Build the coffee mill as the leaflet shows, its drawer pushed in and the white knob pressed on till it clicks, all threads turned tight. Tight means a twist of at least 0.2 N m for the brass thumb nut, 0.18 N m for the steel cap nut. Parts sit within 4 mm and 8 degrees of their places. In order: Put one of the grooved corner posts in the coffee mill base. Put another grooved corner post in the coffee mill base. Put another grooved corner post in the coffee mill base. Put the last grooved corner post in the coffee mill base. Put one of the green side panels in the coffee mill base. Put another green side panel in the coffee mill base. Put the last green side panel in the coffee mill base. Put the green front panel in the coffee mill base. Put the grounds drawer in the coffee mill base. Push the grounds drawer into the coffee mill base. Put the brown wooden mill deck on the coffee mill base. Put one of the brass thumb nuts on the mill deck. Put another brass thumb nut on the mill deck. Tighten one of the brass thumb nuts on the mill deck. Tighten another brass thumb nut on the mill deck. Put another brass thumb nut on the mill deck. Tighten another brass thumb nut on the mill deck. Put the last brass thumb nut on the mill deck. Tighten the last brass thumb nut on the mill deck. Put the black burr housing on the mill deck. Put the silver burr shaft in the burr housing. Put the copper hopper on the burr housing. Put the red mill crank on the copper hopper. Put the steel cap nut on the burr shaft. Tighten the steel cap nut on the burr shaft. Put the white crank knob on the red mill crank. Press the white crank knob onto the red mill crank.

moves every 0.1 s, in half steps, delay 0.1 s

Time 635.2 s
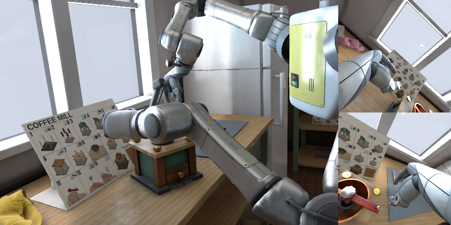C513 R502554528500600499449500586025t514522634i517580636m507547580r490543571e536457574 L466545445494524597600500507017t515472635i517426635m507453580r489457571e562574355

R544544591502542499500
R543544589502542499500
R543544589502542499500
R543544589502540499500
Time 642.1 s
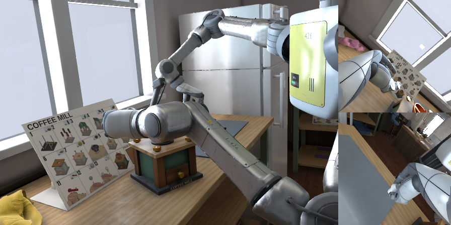C513 R523573564500600501598500482004t516535634i518563635m507549568r489546560e558480603 L467544445494524597600500507017t515472635i517426635m507453580r489457571e562574355

R470446405498558501500t502515495
R471446406498558501500
R471448409497558499500
R469448407497558499500e487482487
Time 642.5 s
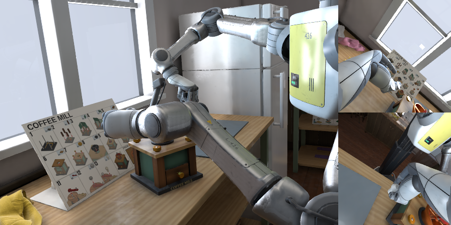C513 R516562544500600501582501443004t516535634i518563635m507549567r489546560e555478601 L467544445494524597600500507017t515472635i517426635m507453580r489457571e562574355

R469446407498558501500
R470446405498558501500
R471448406498558501500
R471450409498558501500
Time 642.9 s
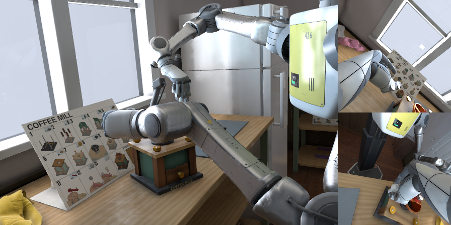C513 R509551525501600501551501414004t516535633i518563635m507549567r489546560e553474598 L467544445494524597600500507017t515472635i517426635m507453580r489457571e562574355

R476468425497548502500
R485500452497530502500
R494516477498514501500
hold
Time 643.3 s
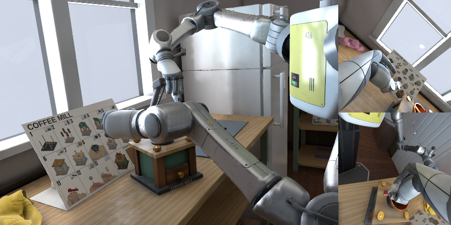C513 R505548512500600501525501403004t516535633i518563635m507549567r489546560e550470595 L467544445494524597600500507017t515472635i517426635m507453580r489457571e562574355

R502502499
hold
R503498498
hold
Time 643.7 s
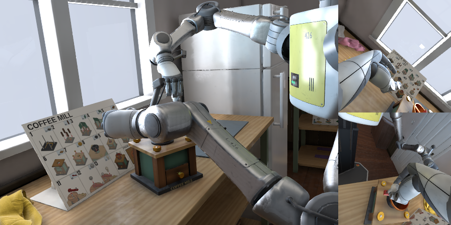C513 R505549512500600500524500403004t516535633i518563635m507549567r489546560e549471595 L467544445494524597600500507017t515472635i517426635m507453580r489457571e562574355

hold
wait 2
R506500498491502501500
R505502497484502501500
R504506499488500501500
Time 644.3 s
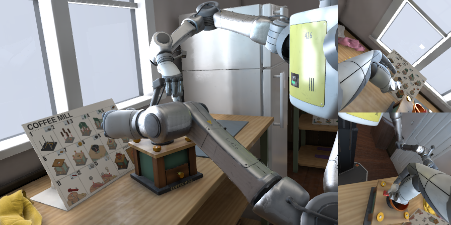C513 R505549511500600498523498403004t516535633i518563635m507549567r489546560e550472596 L467544445494524597600500507017t515472635i517426635m507453580r489457571e562574355

R503506498
R503504498
hold
hold
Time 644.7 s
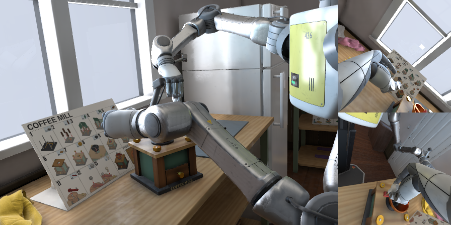C513 R505550511500600493523493403004t516535633i518563635m507549567r489546560e551474597 L467544445494524597600500507017t515472635i517426635m507453580r489457571e562574355

hold
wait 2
R501500497
hold
R502504499
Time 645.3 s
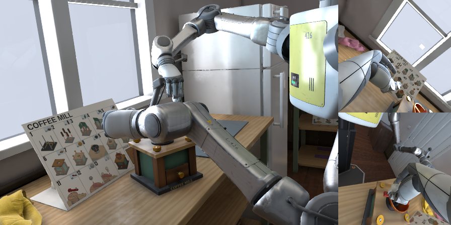C513 R505550511500600493523493403004t516535633i518563635m507549567r489546560e551474597 L467544445494524597600500507017t515472635i517426635m507453580r489457571e562574355

R502506499
R503508498
R503508498
R502508499
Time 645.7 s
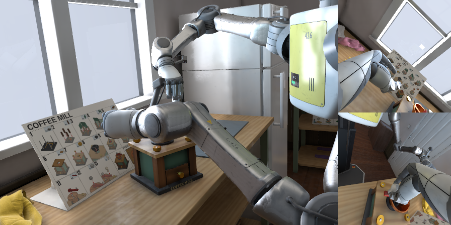C513 R505552511500600493523493403004t516535633i518563635m507549567r489546560e551475597 L467544445494524597600500507017t515472635i517426635m507453580r489457571e562574355

R502508499
R503508501
R504508499501500502500
hold
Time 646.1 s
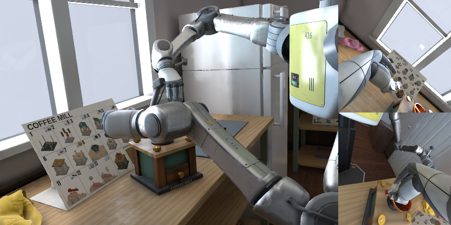C513 R505554511500600493523493403004t516535633i518563635m507549567r489546560e550476597 L467544445494524597600500507017t515472635i517426635m507453580r489457571e562574355

hold
hold
R502498499t502508498i501492497
Rt500499500i500499500e493496493
R502498499i500501500
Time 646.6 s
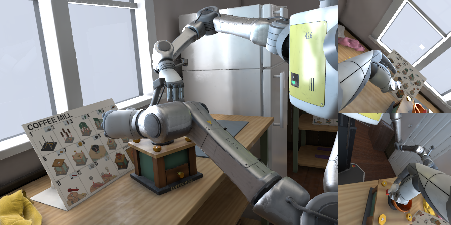C513 R505555511499600493523493403005t516535634i518563635m507549567r489546560e550476597 L467544445494524597600500507017t515472635i517426635m507453580r489457571e562574355

hold
Rt500500499i500501500
Rt500499500
Rt499495500i499505500m500500501
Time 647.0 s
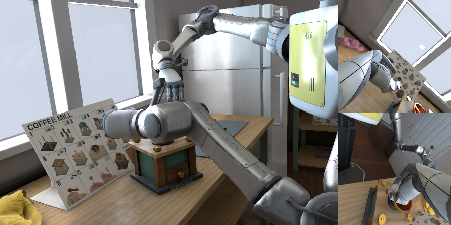C513 R505555511499600493523493403007t516533633i518565636m507549567r489546560e550475597 L467544445494524597600500507017t515472635i517426635m507453580r489457571e562574355

Rt499491501i499510500m500500502r500498505
Rt498489501i499513500m500499508r501497507
Rt498489500i499512500m500499505r501497507
Rt498489500i499511500m500500507r500499506
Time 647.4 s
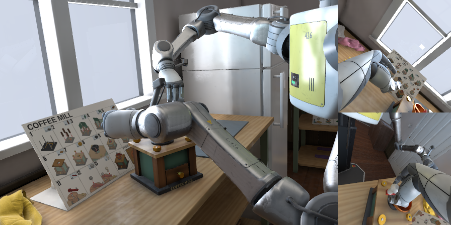C513 R505555511499600493523493403023t514523634i517577636m507548573r489544566e550475597 L467544445494524597600500507017t515472635i517426635m507453580r489457571e562574355

Rt498489500i500511500m500500506r500500504
Rt498489500i500511500
Rt499491500i500509500
Rt499496500r500500501
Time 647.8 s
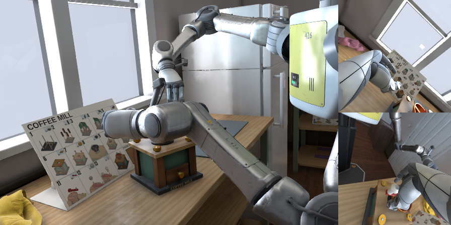C513 R505555511499600493523493403043t512509634i516591636m507547579r489543571e550475597 L467544445494524597600500507017t515472635i517426635m507453580r489457571e562574355

Rm500500501
R503498498506500501500
R504498495517500503500
R504500492532500508500
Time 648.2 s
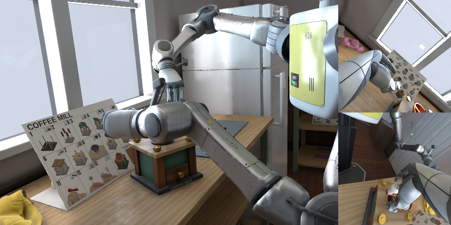C513 R505555511499600496523496403048t511507634i516594636m507547580r489543571e550475596 L467544445494524597600500507017t515472635i517426635m507453580r489457571e562574355

R505500489543500510500
R504498488548502511500
R504500488551502512500
R505500489551500512500
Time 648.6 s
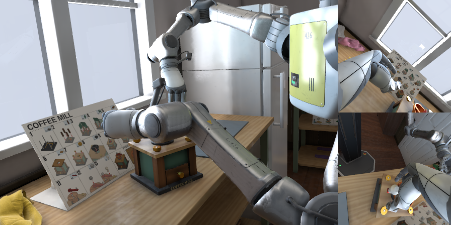C513 R505555510492596527521528406048t511507634i516594636m507547580r489543571e543463586 L467544445494524597600500507017t515472635i517426635m507453580r489457571e562574355

R506502491551500512500e451444394
R506502491551502512500e452454385
R506504491552502513500e455458371
R504504492552500513500e459464364
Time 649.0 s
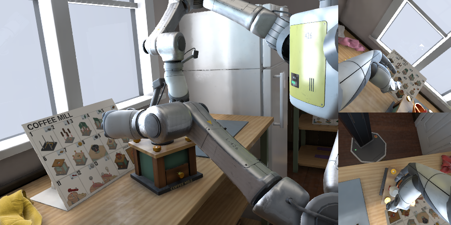C513 R505556510485578561516563424048t511507634i516594636m507547580r489543571e533450564 L467544445494524597600500507017t515472635i517426635m507453580r489457571e562574355

R504506492551500512500e465476357
R504506492551500512500
R506508494551500512500
R506508494548502511500
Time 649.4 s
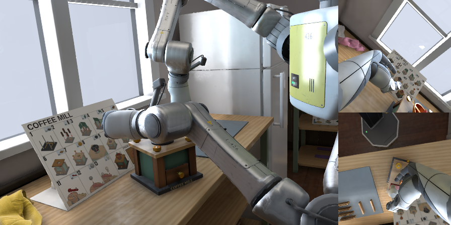C513 R505556510479548585509588453048t511507634i516594636m507547580r489543571e526443534 L467544445494524597600500507017t515472635i517426635m507453580r489457571e562574355

R507510496548502511500
R506508498545500510500
R504506499537500509500
R504504499523500506500
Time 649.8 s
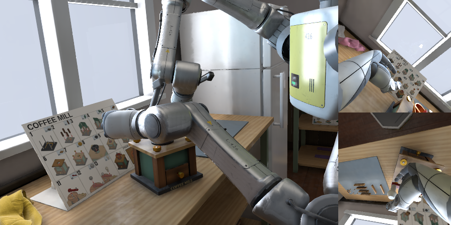C513 R506556509477514596501599486048t511507634i516594636m507547580r489543571e523449506 L467544445494524597600500507017t515472635i517426635m507453580r489457571e562574355

hold
hold
R502500503
hold
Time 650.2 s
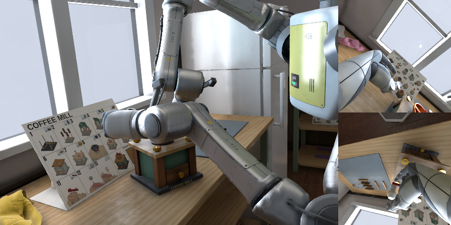C513 R506557509477507597499600493048t511507634i516594636m507547580r489543571e523452499 L467544445494524597600500507017t515472635i517426635m507453580r489457571e562574355

hold
hold
R502500506
hold
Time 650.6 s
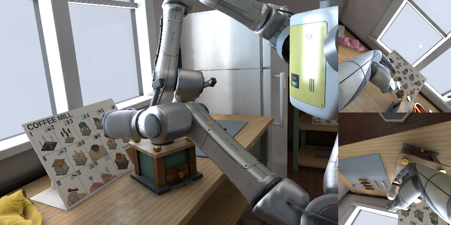C513 R506557509477507597500600493048t511507634i516594636m507547580r489543571e522452499 L467544445494524597600500507017t515472635i517426635m507453580r489457571e562574355

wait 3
Rt500501500i500498500
R503498501t500502500i500497500
Ri500497500
R501498502t500502500i500496500
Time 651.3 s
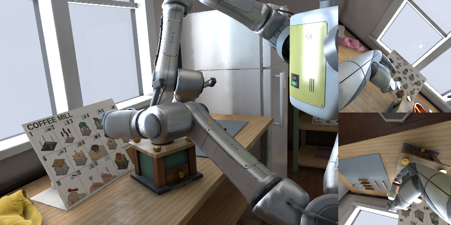C513 R506557510477507597500600493046t512508634i516593636m507547580r489543571e522452499 L467544445494524597600500507017t515472635i517426635m507453580r489457571e562574355

Rt500502500i500496500
Rt500502500i500496500
Rt500502500i500496500
Ri500495500
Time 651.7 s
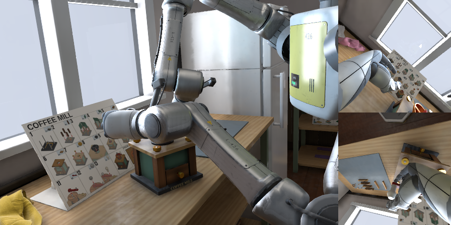C513 R506557510477507597500600493042t512510634i516588636m507547580r489543571e522452499 L467544445494524597600500507017t515472635i517426635m507453580r489457571e562574355

Rt500502500i500495500
Ri500495500
Rt500502500i500499500
hold
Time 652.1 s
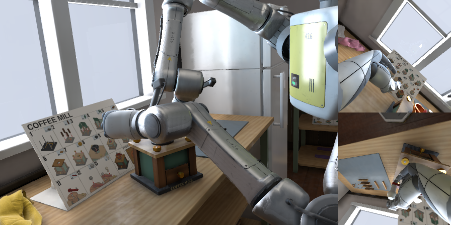C513 R506557510477507597500600493037t512512634i516583636m507547580r489543571e522452499 L467544445494524597600500507017t515472635i517426635m507453580r489457571e562574355

Rt500503500
hold
Rt500503500
Rt500503500
Rt500503500
Rt500503500
Rt500499500
Rt501513498i502485498m500500498r500500499
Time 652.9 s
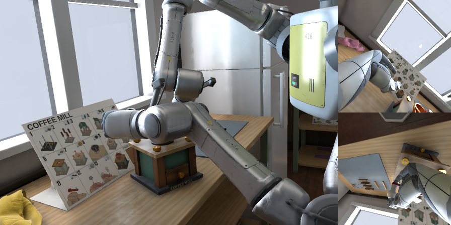C513 R506557510477507597500600493033t513517634i516584636m507547580r489543571e522452499 L467544445494524597600500507017t515472635i517426635m507453580r489457571e562574355

Rt503530493i504468492m500500496r500500497
Rt505546484i506454482r500500497
Rt505548482i506452479m500500497r500500497
Rt506549481i507450478m500500497r500500497
R504498502t506548481m500500497r500500497
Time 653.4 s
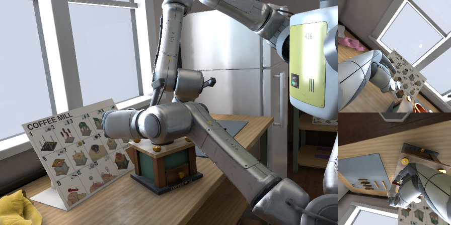C513 R506557510477507597499600493028t514521634i518582635m507548576r489543568e522452499 L467544445494524597600500507017t515472635i517426635m507453580r489457571e562574355

Rt505547481m500500497r500500497
R501498502t505546482i508449478m500500497r500501497
Rt505545482m500500497r500501497
Rt505545482m500500497r500501497
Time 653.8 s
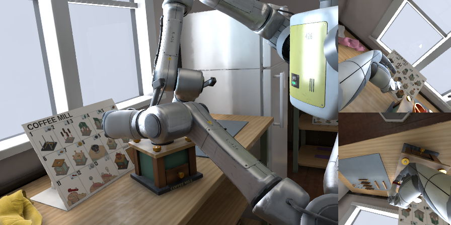C513 R506556510477507597500600493027t514522634i516583635m507548572r489544564e523452499 L467544445494524597600500507017t515472635i517426635m507453580r489457571e562574355

Rt505545482i508448478m500500497r500501498
Rt505545482m500501498r500501498
Rt505545482m500501498r500501499
Rt505545482r500502499
Rt505545482
Rt503539486i506454483
Rt501517496i502480496r500499500
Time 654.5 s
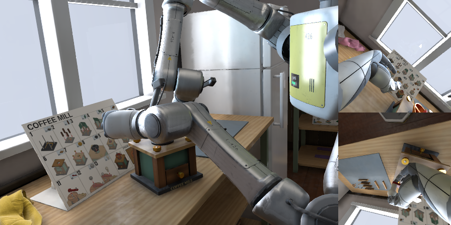C513 R506556510477507597500600493027t514522634i517583635m507549567r489547560e523452499 L467544445494524597600500507017t515472635i517426635m507453580r489457571e562574355

Rt500499500i500501500
hold
Ri500501500
Rt500501500i500501500
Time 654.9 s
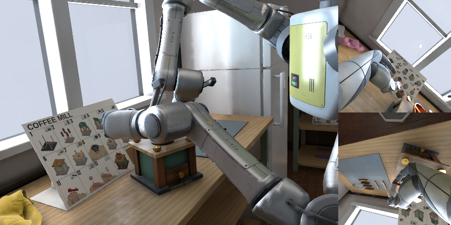C513 R506556510477507597500600493031t513519634i517586635m507549567r489546560e523452499 L467544445494524597600500507017t515472635i517426635m507453580r489457571e562574355

Rt500499500i500502500
Rt499495500i500506500m500499503r500499502
Rt498488499i500509500m500498507r500499506
Rt498488500i500510500m500498508r500498508
Rt499491500i500509500m500500507r500498507
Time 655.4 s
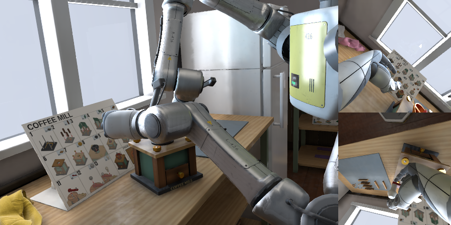C513 R506556510477507597500600493042t512511633i517594635m507547572r489545564e523452499 L467544445494524597600500507017t515472635i517426635m507453580r489457571e562574355

Ri499504500m500501505r500499505
Ri500501500m500501504
Ri500498500
Rr500500501
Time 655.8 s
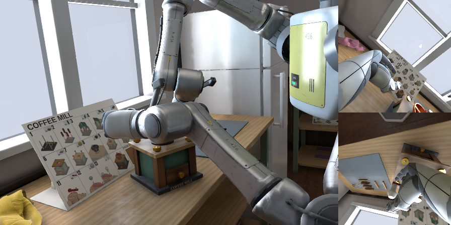C513 R506556510477507597500600493052t511505634i516599635m507547580r489543571e523452499 L467544445494524597600500507017t515472635i517426635m507453580r489457571e562574355

Ri500498500
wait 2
R503498501
R508496483
R513494458
R517478436
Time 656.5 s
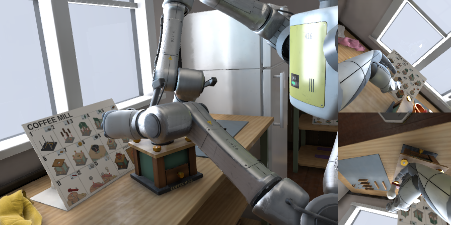C513 R507556507477507597500600492051t511505634i516597635m507547580r489543571e523452498 L467544445494524597600500507017t515472635i517426635m507453580r489457571e562574355

R521456423
R519428435
R515408454
R510412472
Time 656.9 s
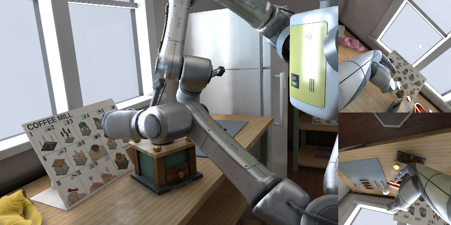C513 R510545492477507597500600493051t511505634i516597635m507547580r489543571e528447491 L467544445494524597600500507017t515472635i517426635m507453580r489457571e562574355

R508430480
R505460489
R502484496
hold
